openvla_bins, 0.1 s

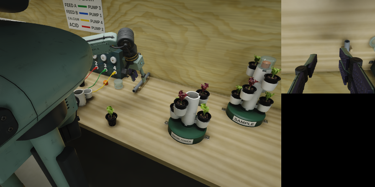R -8 -81 898, 21 56 80, -84 -31 44, 44. Base. Camera 606, -1 -82 -57

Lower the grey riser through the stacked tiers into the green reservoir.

120 131 143 132 123 121 94 128 128 128
